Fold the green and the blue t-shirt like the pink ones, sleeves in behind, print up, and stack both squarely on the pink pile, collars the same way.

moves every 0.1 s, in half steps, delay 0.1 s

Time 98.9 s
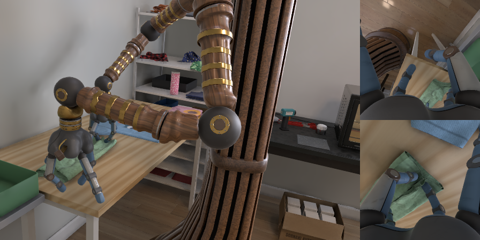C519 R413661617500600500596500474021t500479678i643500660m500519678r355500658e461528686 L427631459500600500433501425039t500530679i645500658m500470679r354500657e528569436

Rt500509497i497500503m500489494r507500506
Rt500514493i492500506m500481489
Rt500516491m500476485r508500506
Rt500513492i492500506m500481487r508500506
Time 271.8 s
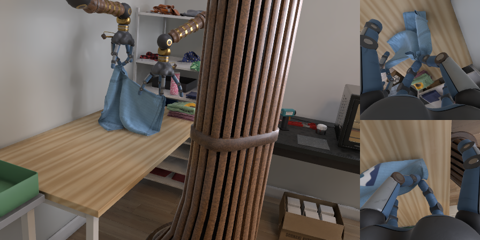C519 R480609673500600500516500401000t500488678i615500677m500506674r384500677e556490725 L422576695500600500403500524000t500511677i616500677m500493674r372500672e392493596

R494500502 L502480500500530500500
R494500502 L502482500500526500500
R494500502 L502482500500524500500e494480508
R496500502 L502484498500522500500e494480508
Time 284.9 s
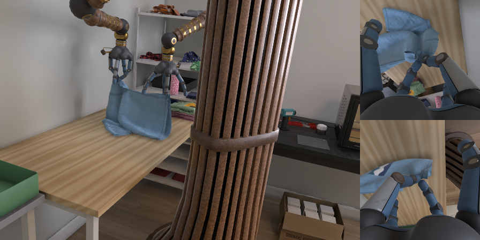C519 R486607671500600500516500401000t500488678i615500677m501506674r384500677e560489726 L420597696500600500400500507000t500511677i616500677m500493674r372500672e397504596

R510530534 L512516534502496502500
R510534534 L512518534502496502500
R512536532 L514522532500496500500
R510538530 L514524530500496500500
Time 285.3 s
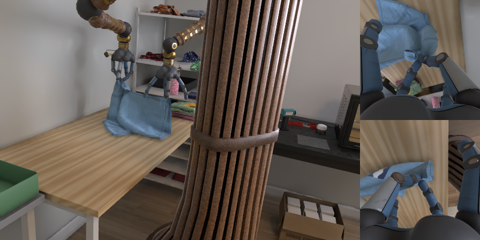C519 R488615679500600500516500401000t500488678i615500677m501506674r384500677e563490727 L422601704500600500400500504000t500511677i616500677m500493674r372500672e402505604

R508538528 L514524530502496500500
R510538526e502512494 L512524528502496500500
R508538524e500512494 L510524524502496502500
R506536520 L510524522502496502500
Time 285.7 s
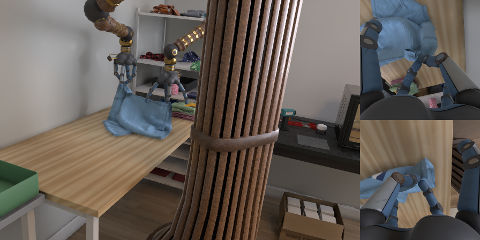C519 R490624686500600500516500401000t500488678i615500677m501506674r384500677e565493726 L424607711501600500400501501000t500511677i616500677m500493674r372500672e408507612

R506534518 L510522520
R506530518 L508518518502498500500
R506524514 L508516516
R504514506 L504508508500498500500
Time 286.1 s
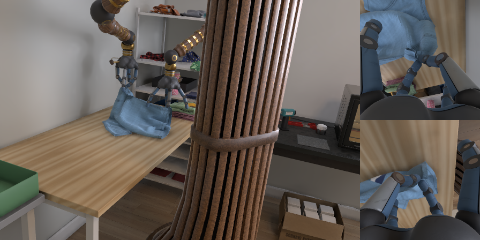C519 R490632691500600500516500401000t500488678i615500677m501506674r384500677e566497724 L426612716500600500400500499000t500511677i616500677m500493674r372500672e413509618

hold
hold
hold
hold
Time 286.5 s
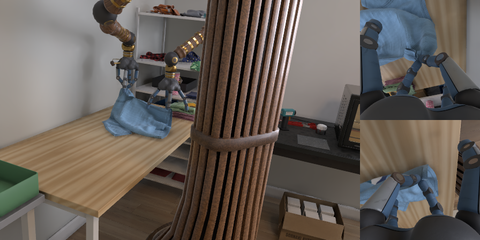C519 R491634692500600500516500401000t500488678i615500677m501506674r384500677e566498724 L426614718500600500400500498000t500511677i616500677m500493674r372500672e414509619

hold
hold
R500498498 L500498498
hold
hold
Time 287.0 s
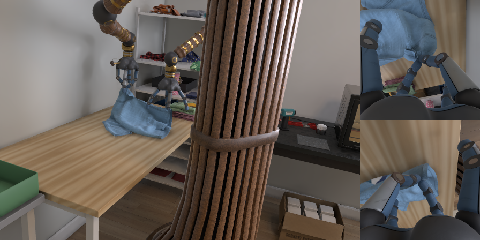C519 R491633692500600500516500401000t500488677i615500677m501506674r384500677e566498724 L426614718500600500400500498000t500511677i616500677m500493674r372500672e414509619

hold
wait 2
Re498504504 L502496498e498502508
Re500506508 Le494508506
Re502510508 Le494514504
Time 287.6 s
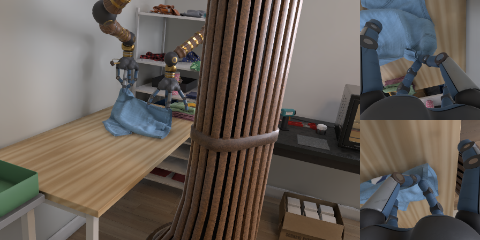C519 R491633692500600500516500401000t500488677i615500677m501506674r384500677e566498724 L426613718500600500400500498000t500511677i616500677m500493674r372500672e413509619

R500496500e504510510 Le494516504
Re504512510 Le492520504
Re504514512 Le492522504
Re504514512 Le492524504
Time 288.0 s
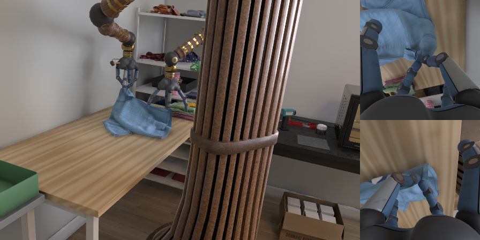C519 R490633692500600500516500401000t500488677i615500677m501506674r384500677e567501726 L426614718500600500400500498000t500511677i616500677m500493674r372500672e411513618

Re504516512 Le492524504
Re504516510 Le492524504
Re504514510 Le492524506
Re504516510 Le492524506
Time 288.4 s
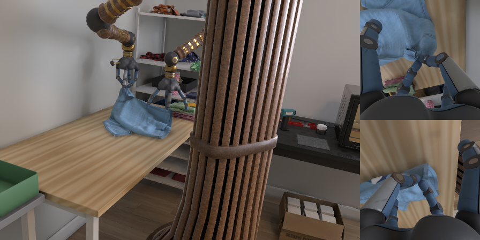C519 R490633692500600500516500401000t500488677i615500677m501506674r384500677e568504729 L426613718500600500400500498000t500511677i616500677m500493674r372500672e407518617

Re504516510 Le494524506
Re502514508 L500498498e496520506
Re502512506 Le496518506
Re500510504 Le498516506
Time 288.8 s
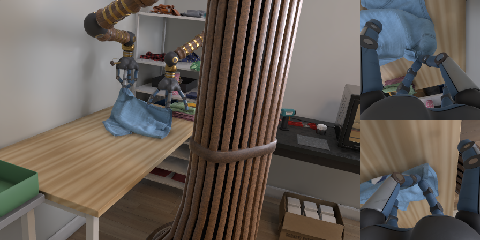C519 R491633692500600500516500401000t500488677i615500677m501506674r384500677e570507731 L426613718500600500400500498000t500511677i616500677m500493674r372500672e405523617

Re500510504 L502500498e500512508
R502502498 L502500498e502508508
hold
hold
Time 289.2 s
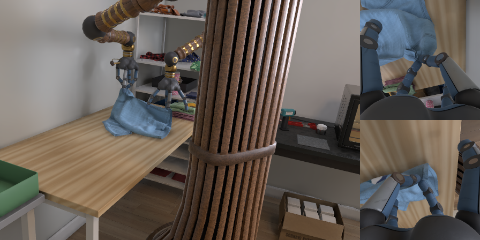C519 R491634692500600500516500401000t500488677i615500677m501506674r384500677e570509732 L426614718500600500400500498000t500511677i616500677m500493674r372500672e403526616

hold
hold
R502506504 L506504510500498500500
R504512510 L510510520500496500500
R506518516 L512514528500496502500
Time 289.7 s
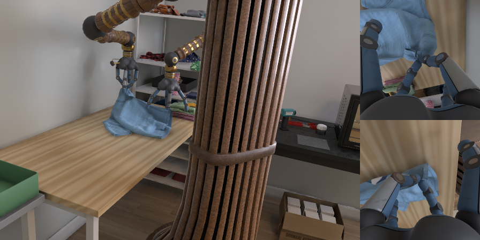C519 R491634692500600500516500401000t500488677i615500677m501506674r384500677e570509732 L426614719500600500400500497000t500511677i616500677m500493674r372500672e404526618

R506520518 L512516532502496502500
R506522518 L512520532502496500500
R506522518 L512522532500496500500
R506524518 L514522532500494500500
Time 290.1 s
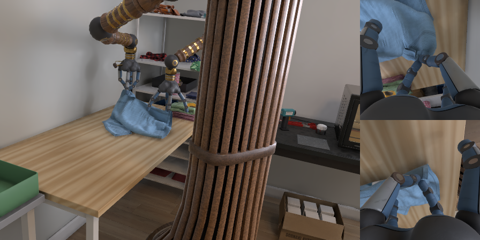C519 R491639697500600500516500401000t500488677i615500677m501506674r384500677e571511732 L428618726500600500400500494000t500511677i616500677m500493674r372500672e410527624

R506524520 L514524534502494502500
R506524520 L512528532502494502500
R504526518 L510530530502494500500
R504526518 L508530530502496500500
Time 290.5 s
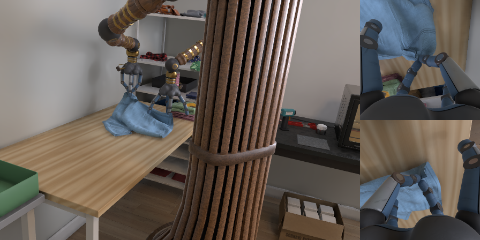C519 R493644701500600500516500401000t500488677i615500677m501506674r384500677e573514731 L431624734500600499401500490000t500511677i616500677m500493674r372500672e418528633

R504524516 L508530528502496502500
R504522516500498502500 L508530524502494502500
R504520516e494510496 L508528520
R504518512 L506524518502496502500
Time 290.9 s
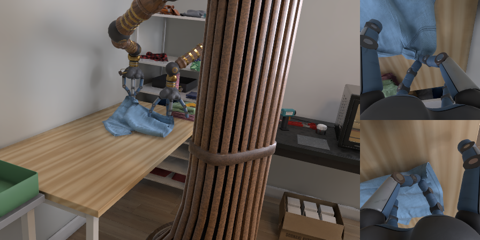C519 R493650706500600499516499401000t500488677i615500677m501506674r384500677e573517730 L433632741500600500401500486000t500511677i616500677m500493674r372500672e428529641

R502514510 L504520514
R500508504 L502510506
hold
R500498496
